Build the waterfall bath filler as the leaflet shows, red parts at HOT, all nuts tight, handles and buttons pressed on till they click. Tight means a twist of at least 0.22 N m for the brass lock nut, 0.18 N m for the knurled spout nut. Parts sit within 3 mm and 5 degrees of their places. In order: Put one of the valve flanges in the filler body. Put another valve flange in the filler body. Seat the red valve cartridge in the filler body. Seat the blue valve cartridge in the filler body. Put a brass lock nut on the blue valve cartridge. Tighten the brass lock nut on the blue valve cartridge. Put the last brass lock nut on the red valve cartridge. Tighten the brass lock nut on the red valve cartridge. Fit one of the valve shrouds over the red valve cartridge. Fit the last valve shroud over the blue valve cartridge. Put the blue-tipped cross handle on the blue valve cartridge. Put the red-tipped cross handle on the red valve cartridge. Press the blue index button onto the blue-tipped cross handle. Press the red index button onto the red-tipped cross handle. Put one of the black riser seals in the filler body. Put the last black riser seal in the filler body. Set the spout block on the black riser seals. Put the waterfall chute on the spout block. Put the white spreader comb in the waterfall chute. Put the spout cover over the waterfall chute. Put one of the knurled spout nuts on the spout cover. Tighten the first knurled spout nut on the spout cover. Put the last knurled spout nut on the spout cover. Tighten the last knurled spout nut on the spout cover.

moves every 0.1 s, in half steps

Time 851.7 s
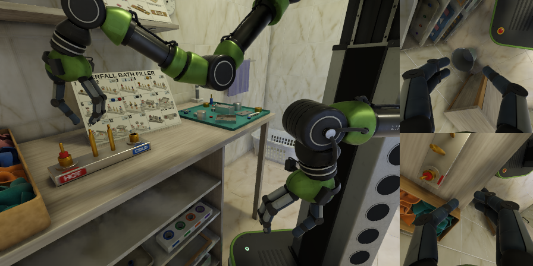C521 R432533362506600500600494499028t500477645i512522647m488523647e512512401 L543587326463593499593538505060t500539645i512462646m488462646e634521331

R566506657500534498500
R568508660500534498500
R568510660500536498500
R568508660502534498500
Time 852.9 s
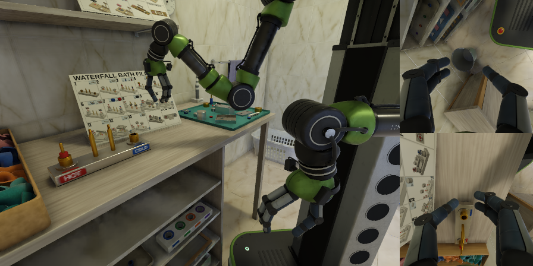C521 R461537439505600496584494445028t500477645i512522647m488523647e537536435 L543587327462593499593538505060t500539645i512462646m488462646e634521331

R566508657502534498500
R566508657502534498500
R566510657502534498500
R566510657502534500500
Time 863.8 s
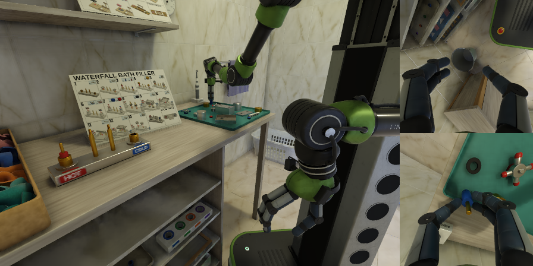C521 R519567586499600494488494401017t500483646i512517647m488517647e548522492 L543587327462593498593538504060t500539645i512462646m488462646e634521331

Rt500506500i500495500m500495500
Rt500504500i500495500m500494500
Rt500504498i500497499m500497499
Rt500510495i500493497m500493497
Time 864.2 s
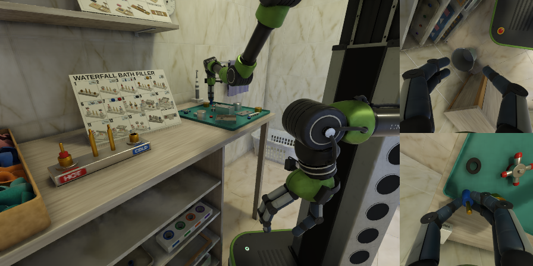C521 R519567586499600494488494401013t500485646i512515647m488515647e548522492 L543587327462593498593538504060t500539645i512462646m488462646e634521331

Rt500516492i500489495m500489495
Rt500517492i500488495m500487494
Ri500488495
R502496498m500487495
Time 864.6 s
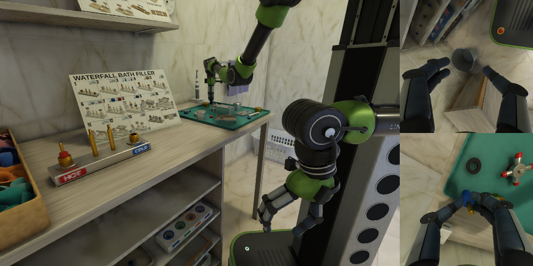C521 R519567586499600494488494401010t500487645i512514646m488514647e548522492 L543587327462593498593538504060t500539645i512462646m488462646e634521331

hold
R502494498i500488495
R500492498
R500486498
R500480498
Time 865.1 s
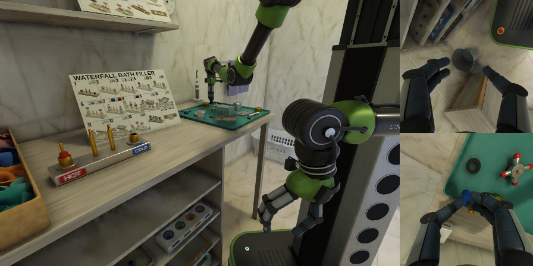C521 R519566586499600494488494401010t500487645i512514646m488514647e548522492 L543587327462593498593538504060t500539645i512462646m488462646e634521331

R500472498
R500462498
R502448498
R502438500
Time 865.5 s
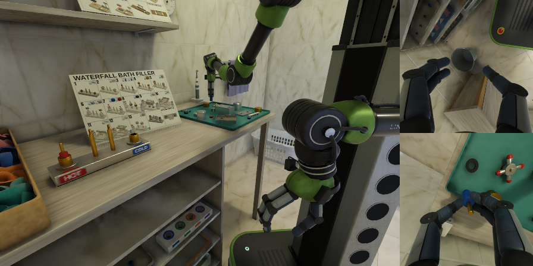C521 R519560586499600494488494401010t500487645i512514646m488514647e548521493 L543587327462593498593538504060t500539645i512462646m488462646e634521331

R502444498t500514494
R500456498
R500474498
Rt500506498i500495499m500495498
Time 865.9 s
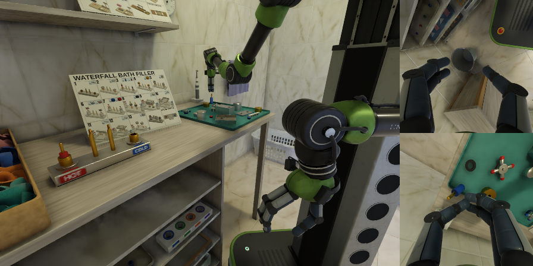C521 R519553586499600494488494401000t500498640i512506643m488505643e548520494 L543587327462593498593538504060t500539645i512462646m488462646e634521331

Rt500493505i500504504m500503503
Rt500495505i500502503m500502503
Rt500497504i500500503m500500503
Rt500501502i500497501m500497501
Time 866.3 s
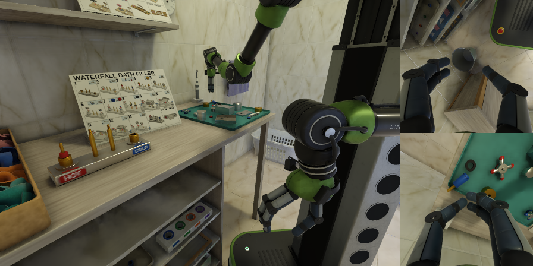C521 R519553586499600494488494401000t500493645i512508647m488507647e548520495 L543587327462593498593538504060t500539645i512462646m488462646e634521331

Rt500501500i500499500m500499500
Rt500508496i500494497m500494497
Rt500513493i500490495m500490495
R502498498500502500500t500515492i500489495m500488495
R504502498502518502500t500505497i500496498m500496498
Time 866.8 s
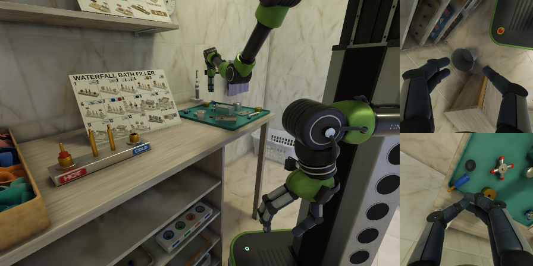C521 R519553586499600494488494401000t500498644i512504645m488504645e548520495 L543587327462593498593538504060t500539645i512462646m488462646e634521331

R508510497502538504500t500490500i500509500m500509500
R512518497504564504500t500481502i500517501m500516501
R516526495506584506500t500480502i500517501m500518501
R518530495508600507500i500512501
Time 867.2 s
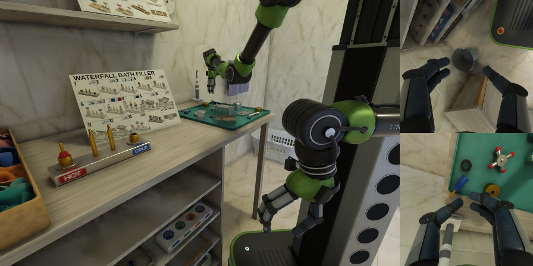C521 R520555586495600496460495408017t500482645i512517646m488516646e547520494 L543587327462593498593538504060t500539645i512462646m488462646e634521331

R518532495510606505500
R516530497510598503500
R514526497510584503500
R512522497508564501500
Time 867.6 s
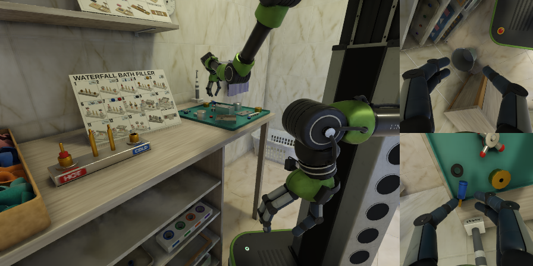C521 R523561586492600505419497442029t500476645i512522646m488523646e546519494 L543587327462593498593538504060t500539645i512462646m488462646e634521331

R508516499504544500500
R506510498502526500500
R502506498
hold
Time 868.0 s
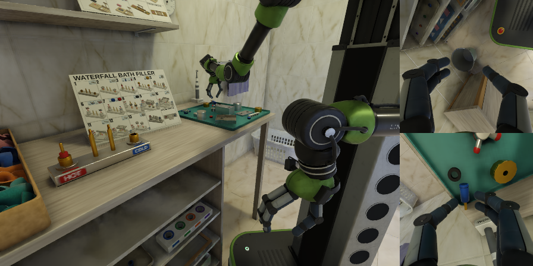C521 R524563586493599508409497459029t500476645i512522646m488523646e545518495 L543587327462593498593538504060t500539645i512462646m488462646e634521331

R502500498500502500500
hold
hold
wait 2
R500508498500502500500
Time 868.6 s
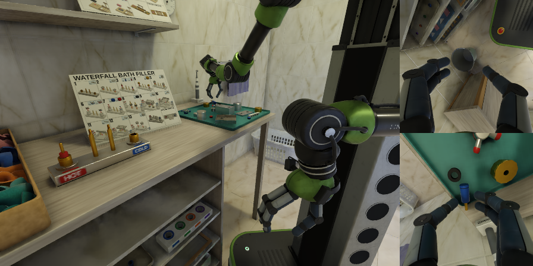C521 R524564586493599508408497460029t500476645i512522646m488523646e545518495 L543587327462593498593538504060t500539645i512462646m488462646e634521331

R498520496
R498530496
R500536496
R500534498
